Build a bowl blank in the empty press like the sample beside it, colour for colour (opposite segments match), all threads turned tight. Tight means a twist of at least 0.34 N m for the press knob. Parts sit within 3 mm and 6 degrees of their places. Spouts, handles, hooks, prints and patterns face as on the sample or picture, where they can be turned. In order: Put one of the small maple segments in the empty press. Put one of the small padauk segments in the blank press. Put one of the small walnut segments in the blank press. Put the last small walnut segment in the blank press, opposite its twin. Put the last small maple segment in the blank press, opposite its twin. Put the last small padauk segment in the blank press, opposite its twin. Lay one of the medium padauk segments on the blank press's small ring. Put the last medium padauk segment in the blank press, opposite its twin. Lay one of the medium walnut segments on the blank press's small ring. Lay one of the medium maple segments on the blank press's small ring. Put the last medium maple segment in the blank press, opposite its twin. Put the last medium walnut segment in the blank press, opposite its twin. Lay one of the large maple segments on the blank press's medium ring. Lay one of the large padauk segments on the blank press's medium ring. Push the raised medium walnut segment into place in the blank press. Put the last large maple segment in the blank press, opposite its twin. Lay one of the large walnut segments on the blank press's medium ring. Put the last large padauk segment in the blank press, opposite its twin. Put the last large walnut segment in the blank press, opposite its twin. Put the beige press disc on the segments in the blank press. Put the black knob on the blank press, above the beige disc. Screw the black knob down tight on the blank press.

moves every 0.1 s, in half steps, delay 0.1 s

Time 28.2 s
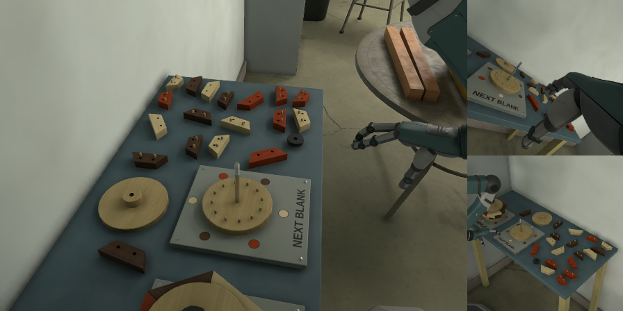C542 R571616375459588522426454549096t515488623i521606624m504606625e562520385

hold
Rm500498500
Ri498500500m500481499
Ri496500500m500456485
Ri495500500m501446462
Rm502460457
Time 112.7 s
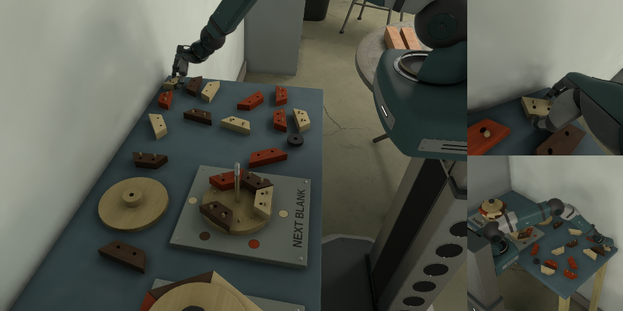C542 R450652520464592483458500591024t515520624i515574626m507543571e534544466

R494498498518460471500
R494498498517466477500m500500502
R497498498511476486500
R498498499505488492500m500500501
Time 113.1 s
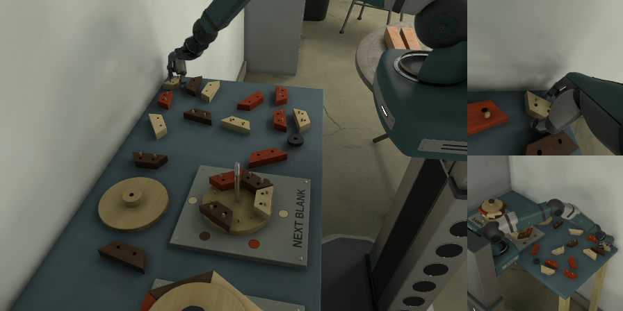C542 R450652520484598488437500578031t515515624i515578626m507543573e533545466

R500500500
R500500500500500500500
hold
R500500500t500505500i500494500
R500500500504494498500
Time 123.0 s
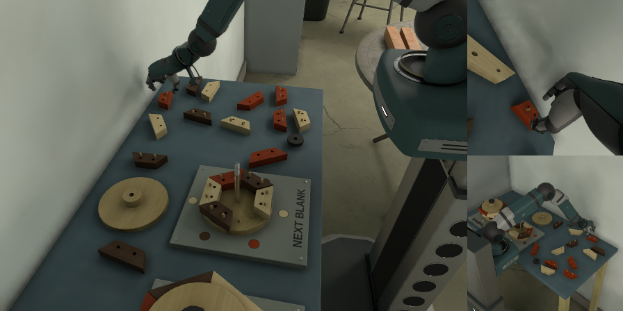C542 R445642491489592538401486504031t515515624i515578626m506544574e530529449

hold
hold
hold
R501512498503498499500
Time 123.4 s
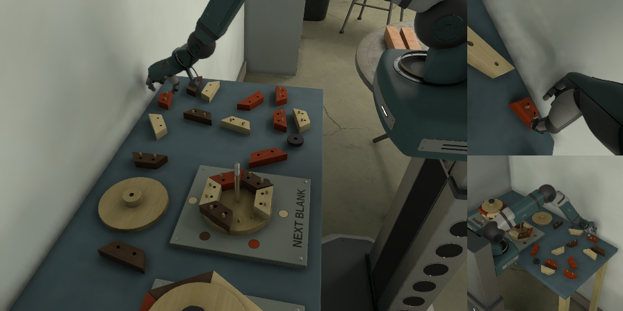C542 R444644493488591539401486504031t515515624i515578626m506544574e529530450

R501524498t500505500i500494500
R501532498
R500530500t500505500i500494500
R500526500t500505500i500494500
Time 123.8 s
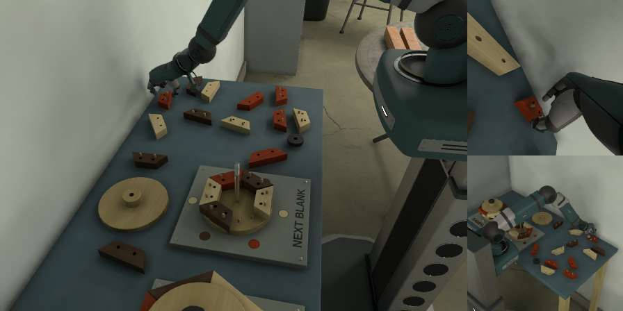C542 R444648492488591540401486502026t515518624i515574626m506544574e528533451

R500520500t500504500i500494500
Rt500504500i500498500
R500504500t500501500i500496499
Rt501502500i501495499m500500498
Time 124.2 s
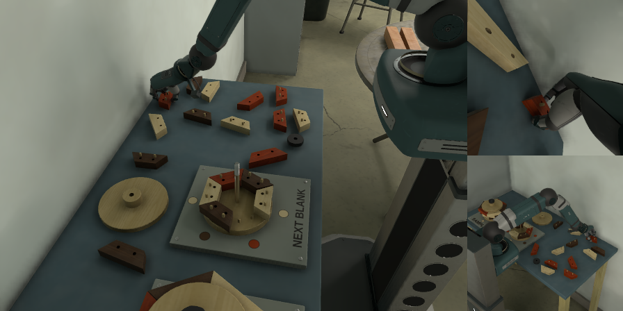C542 R444652492488591540401486502020t515522625i515570626m506544574e527537451

hold
R500500500493506500500i500496499m500500497
R499500502485514502500
R500498504472526503500
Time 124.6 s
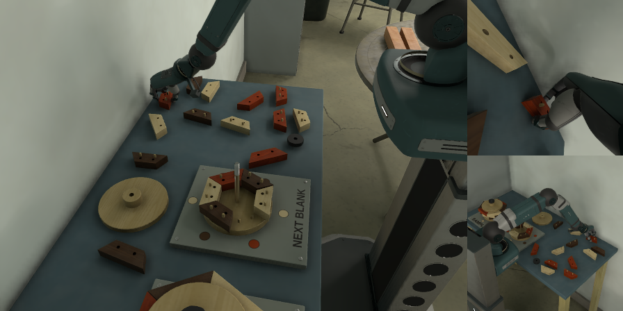C542 R444652492489592537401486506020t515522625i515569625m506544572e527537451

R498498506461538506500
R500500507455546512500
R502500508456550517500
R505500508457550523500
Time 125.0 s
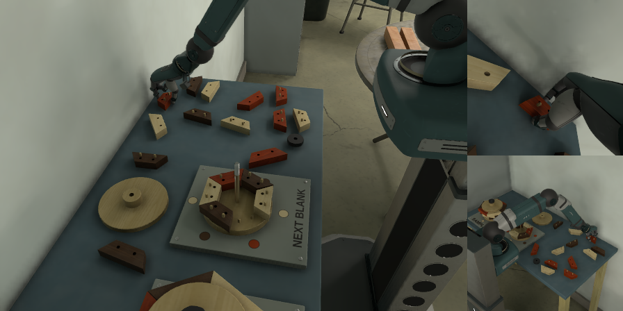C542 R444652493490599513408486537020t514522625i515569625m506544571e528537453

R505502508460550526500
R506502506462550530500
R507502504461548535500
R508504503465546540500
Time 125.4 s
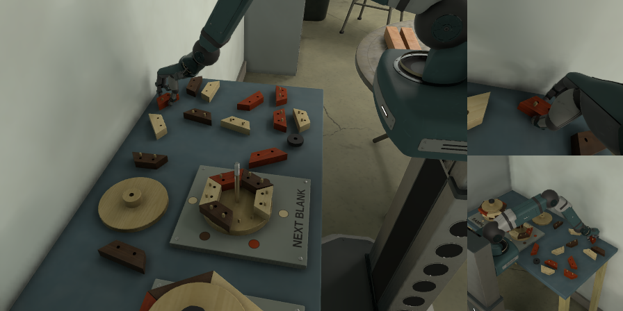C542 R445652493471595491431486571020t515522625i515569625m506544571e529537454

R508506503469542545500
R509506501473536547500
R509508501477528544500
R506506502485520535500
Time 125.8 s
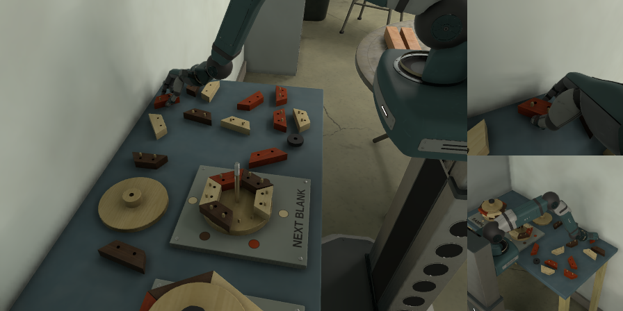C542 R445652493440578484458486590020t515521625i515569625m506544571e529540456

R504504500491512522500t500502499i500498500
R502502501495506511500t500501500i500499500
R500500500500500500500t500499500i500501500
R497496501509492482500t500497500i500503500
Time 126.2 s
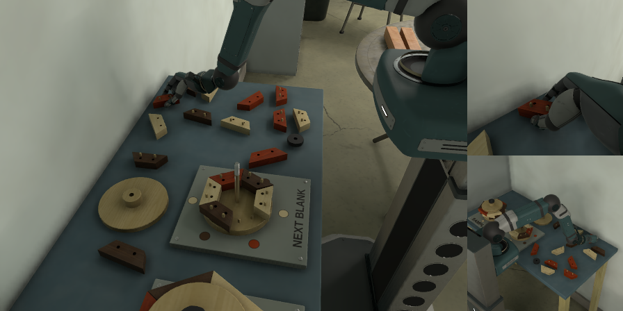C542 R445653493428568484467487593020t516521625i515569626m506544571e528544457

R496496500515484469500t500495500i500505500
R496496500511486476500t499492500i500509500m500500502
Rt498494500i500507500
R500500500m500500503
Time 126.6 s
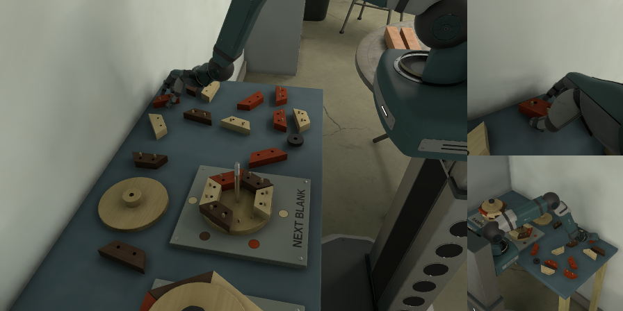C542 R445652493441579484457486589029t516516625i515577626m506543572e529541456

hold
R500502500499500497500t499506500i500494500
R497500501492500483500i500495500
R497500501485500471500i500494500
R497498501487500475500t499505500i500494500
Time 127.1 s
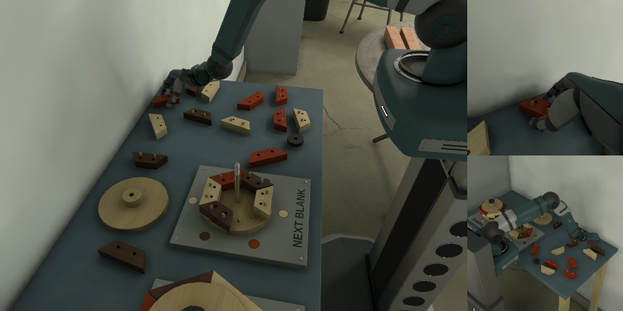C542 R445652493444581482457490590026t516518625i515575626m506543574e529539456

Rt500505500i500494500
Rt500505500i500494500
Rt500502499i500497499
Rt501511497i502488497m500500499
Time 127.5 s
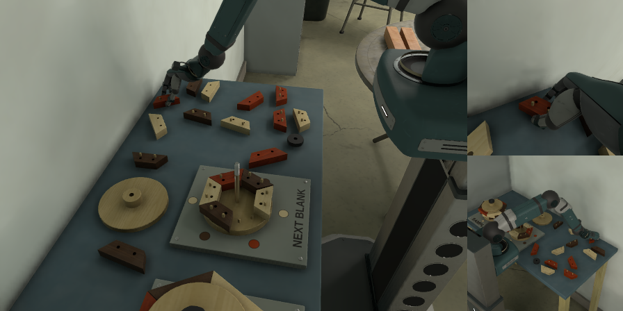C542 R445652493453585477456500590019t515523625i515570626m506543574e529538456

Rt502521494i503480494m500500497
Rt503527491i504474491
Rt502526492m500500497
R500496500i503474491m500500497
